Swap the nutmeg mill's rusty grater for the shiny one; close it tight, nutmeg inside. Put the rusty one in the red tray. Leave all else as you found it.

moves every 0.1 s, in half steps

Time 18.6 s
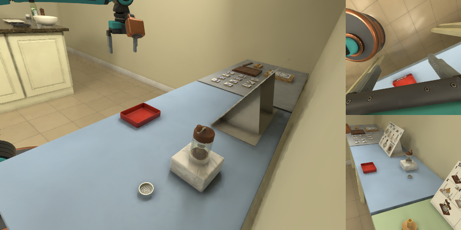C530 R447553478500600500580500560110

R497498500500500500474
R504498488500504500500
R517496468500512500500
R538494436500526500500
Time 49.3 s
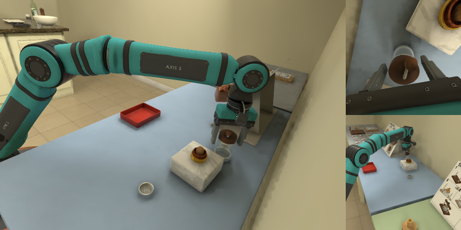C530 R553590368500600500400500498078

R496390500
R492386498
R484398492500500500476
R463424475
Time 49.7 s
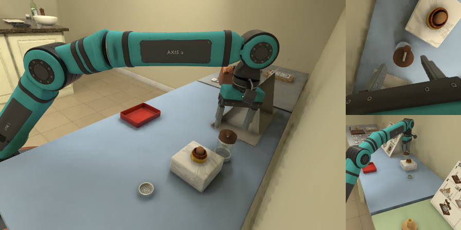C530 R553575368500600500400500498078

R437448455
R405472432
R388492418
R390520422
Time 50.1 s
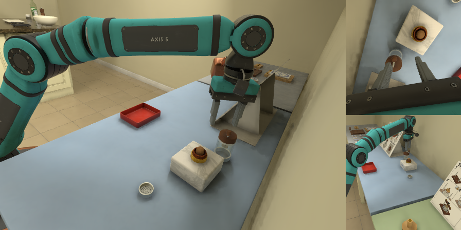C530 R541568359500600500400500498054

R407544434
R437558457
R463558473
R480540488
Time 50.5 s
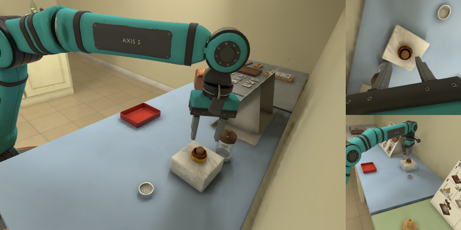C530 R529576350500600500400500498054

R490522496
hold
hold
hold
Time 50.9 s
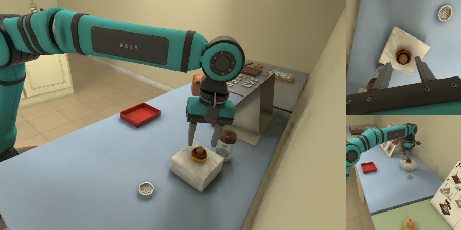C530 R528579349499600500400499498054

R498516500
R498534500
R498546500
R496542500
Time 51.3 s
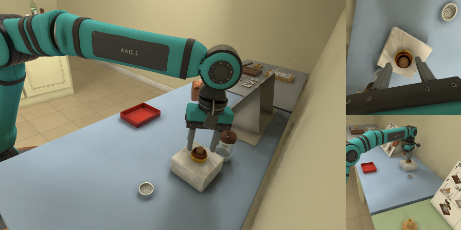C530 R529584349499600500400499498054

R496526500
R496510500500500498460
R496500500500500500460
R498498500500500500460
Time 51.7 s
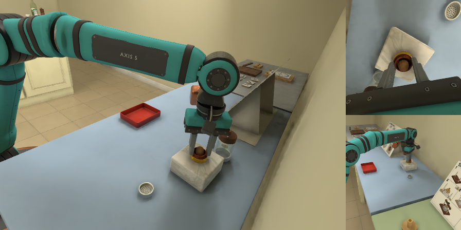C530 R528587349500600500400500498038

R498496500500500500490
R498496500500500500490
R498496502500500500490
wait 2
R496498500
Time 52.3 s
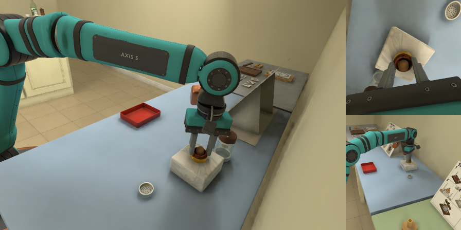C530 R529587349499600500400499498038

hold
hold
hold
R496480502
R492462510
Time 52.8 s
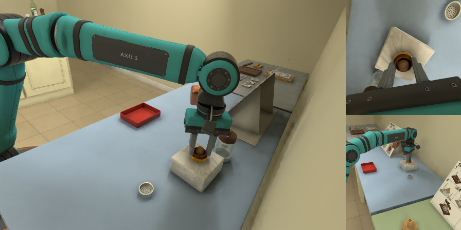C530 R528587349499600500400499498038

R475450529
R457450555
R434460585
R416472608
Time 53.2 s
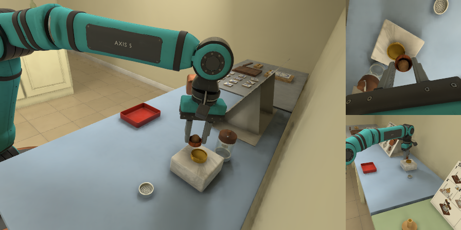C530 R525581354499600500400499498038

R405482624
R399490630
R399498632
R397504630
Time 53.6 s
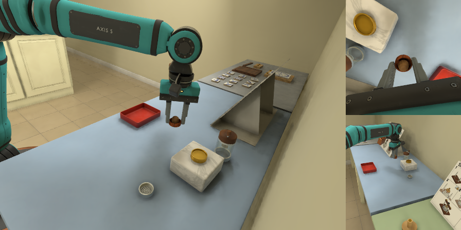C530 R508578376500600499400500498038

R397508632
R397512632
R399518632
R401524628
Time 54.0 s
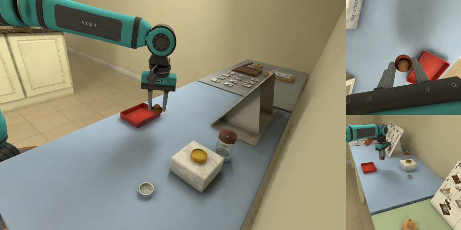C530 R493581397500600499400500498038

R405534622
R416544610
R434550583
R457548555
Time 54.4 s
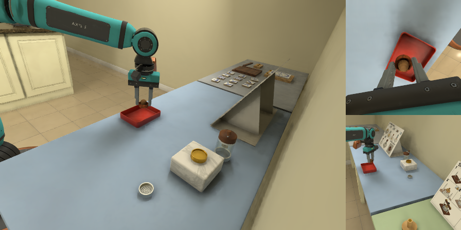C530 R479587415500600499400500498038

R477534528
R490518512
hold
hold
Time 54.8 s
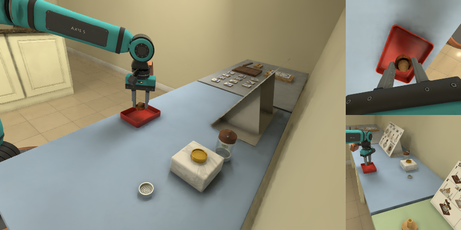C530 R476592418499600500400499498038

hold
R498520500
R498544500
R498558500
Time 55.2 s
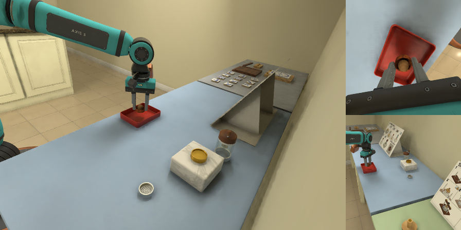C530 R476595418499600500400499498038

R498552500
R496534500
R496516500500500498513
hold
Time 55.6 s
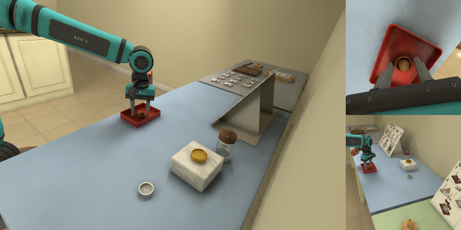C530 R476602418500600500400500498051

R498500502
hold
hold
R498498500
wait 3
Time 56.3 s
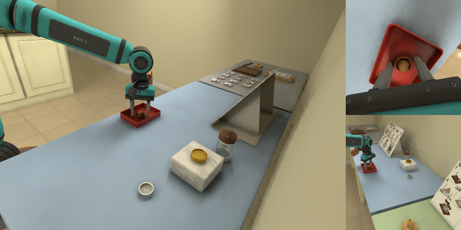C530 R476602418500600500400500498051

R498486500
R498478502
R498478502
R496486502500500500467
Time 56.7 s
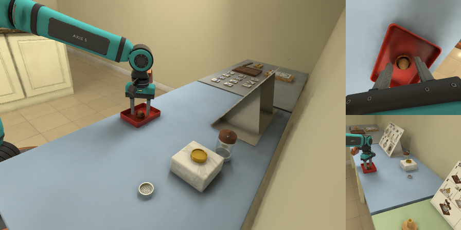C530 R476600418500600500400500498051

hold
hold
R498498500
hold
hold
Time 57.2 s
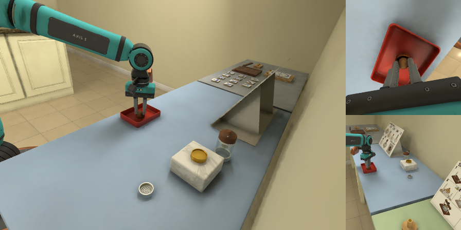C530 R476600419500600500400500498021

R498498500500500500495
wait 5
R498476500
R498454496
R500434480
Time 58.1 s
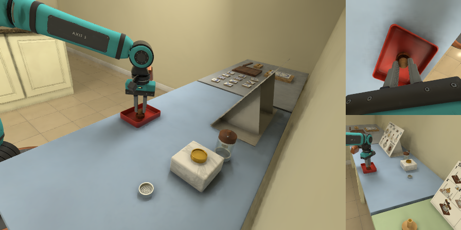C530 R476597418500600500400500498021

R505428458
R512436416
R519448378
R523464348
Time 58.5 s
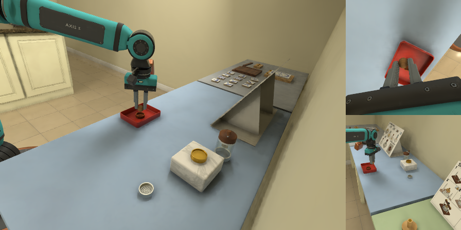C530 R479587405500600501400500498021

R528474333
R528484327
R530490323
R528496321
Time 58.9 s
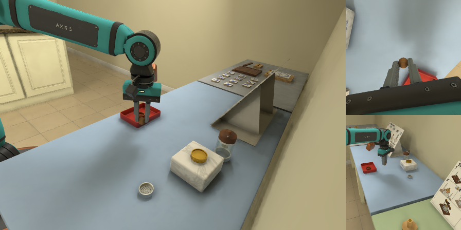C530 R484584378500600501400500498021

R528500321
R528504321
R528510323
R528518329
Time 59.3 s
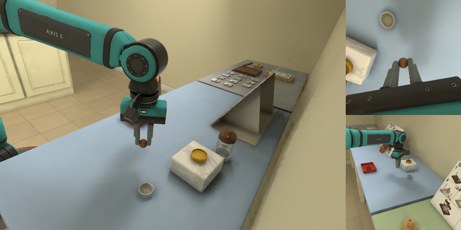C530 R489585349500600501400500498021

R525526340
R519536374
R512540412
R505530452
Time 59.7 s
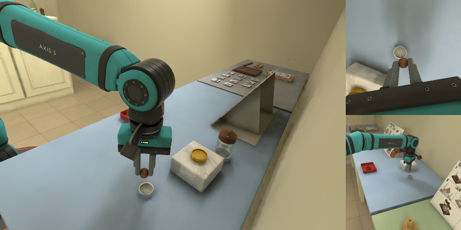C530 R492591330500600501400500498021

R502516478
hold
hold
hold
hold
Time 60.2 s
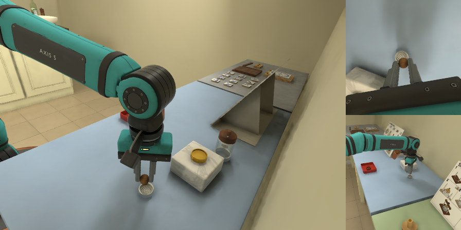C530 R492592328500600500400500498021

R502514502
R506532502
R506546502
R504544500
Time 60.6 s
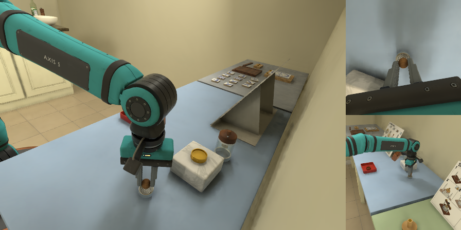C530 R493598328500600500400500498021

R500530500
R498514500500498500530
hold
hold
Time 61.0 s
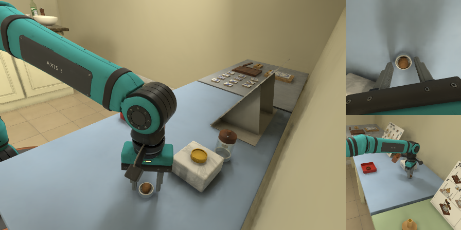C530 R493601328499600500400499497051

hold
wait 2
R498508502
R498516502
R498516502
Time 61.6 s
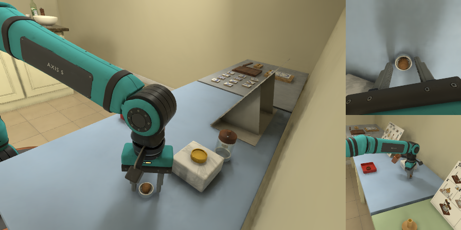C530 R494602328499600500400499497051

R496508502500500500460
R496500500500500498460
R498498500500500498460
R498498500500500500490
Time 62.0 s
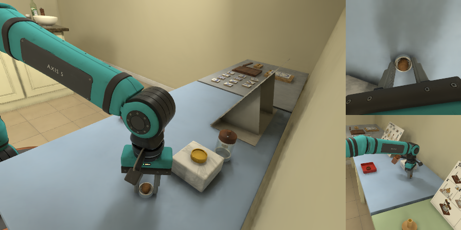C530 R493603328500600500400500497037

R498498500500500500490
R498498500500500500490
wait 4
R498478502
R502456502
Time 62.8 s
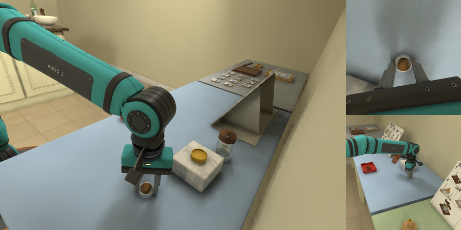C530 R494602328500600500400500497037

R512424510
R529404519
R557398538
R585404552
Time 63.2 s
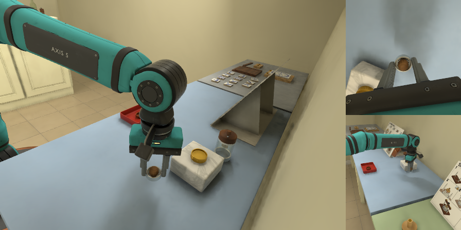C530 R499588332500600500400500497037

R608420567
R620436573
R620454574
R610470569
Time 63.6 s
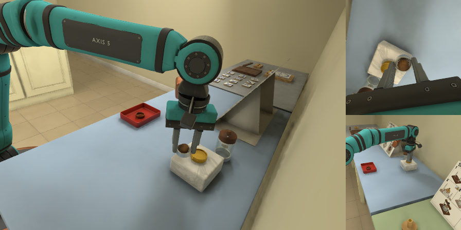C530 R518578343499600500400499497037

R587490554
R561506540
R533510523
hold
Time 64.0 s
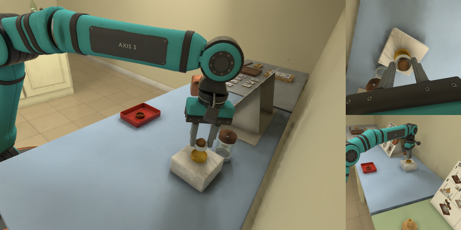C530 R528579349499600500400499497037

R504498504
hold
hold
hold
R498518500
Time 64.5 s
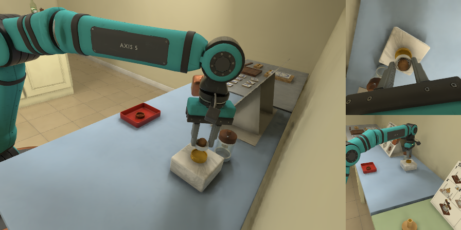C530 R529579349500600500400500497037

R498536500
R498546500
R496540500
R496526500
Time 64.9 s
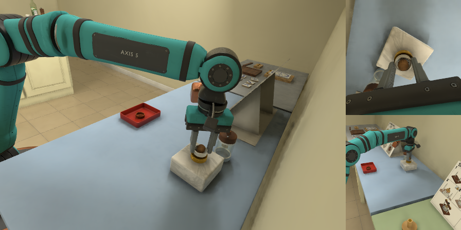C530 R529586349500600500400500497037

hold
hold
hold
R498500500500500500515
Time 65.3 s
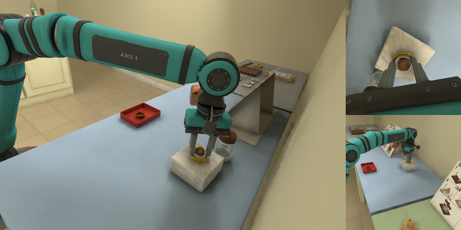C530 R528587349500600500400500497037

hold
hold
R496496502
hold
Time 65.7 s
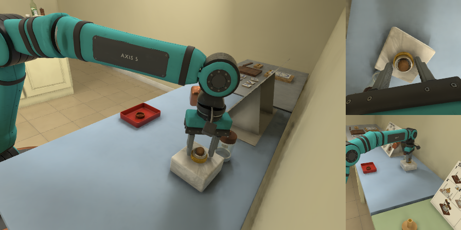C530 R528588349499600500400499497052

hold
R498496500
hold
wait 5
R496472502
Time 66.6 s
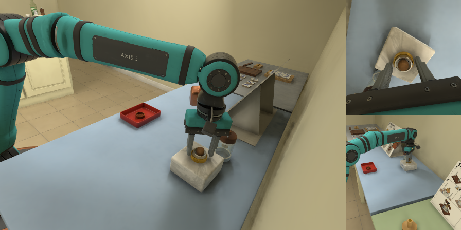C530 R528588349499600500400499497052

R498446502500500500532
R506410508
R521392519
R549396539500502500500
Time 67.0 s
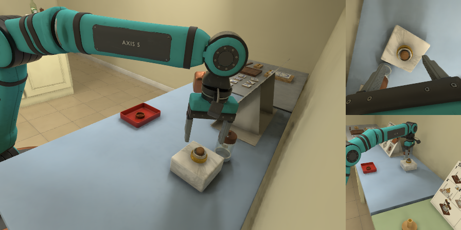C530 R530574351500600500400500497084

R576416560
R602448579
R610478587
R596504578
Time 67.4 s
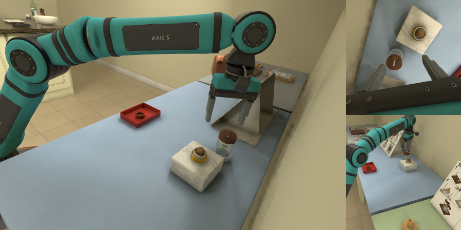C530 R546566362499600500400499498084

R571520557
R539518535
R516510516
hold
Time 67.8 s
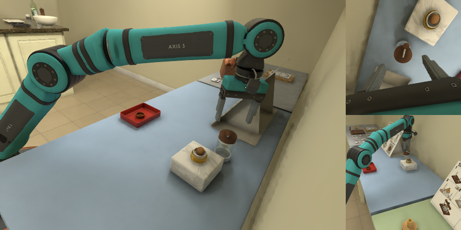C530 R553569368499600500400499498084

hold
hold
hold
R498514500
R498532500
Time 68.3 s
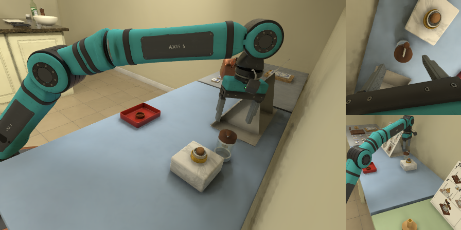C530 R553570368499600500400499498084

R498562500
R496582500
R496594500
R496590500
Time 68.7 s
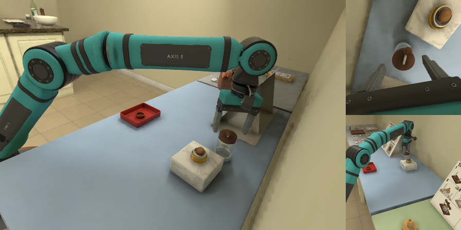C530 R553579368499600500400499498084

R496572500
R496550502500500498488
R496526502
R498510502
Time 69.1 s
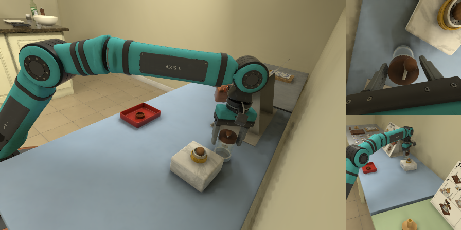C530 R553592368500600500400500498072

hold
R498498500500500500460
R498496500500500500460
R498496500500500500460
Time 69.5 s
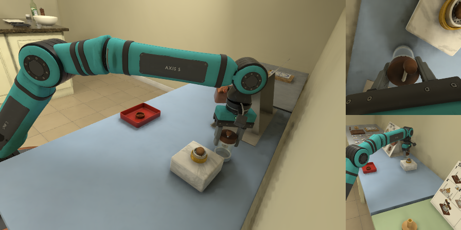C530 R553592368500600500400500498055

R498496500500500500490
R496496500500500500490
R496496500500500500490
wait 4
R498474500
R494450498
R482412490
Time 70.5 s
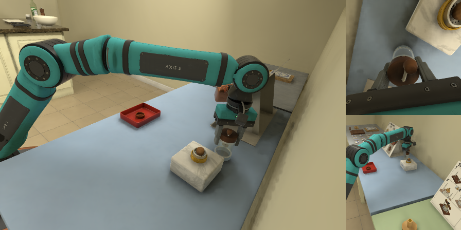C530 R553590368500600500400500498055

R464388477
R437378455
R411388434
R394408422
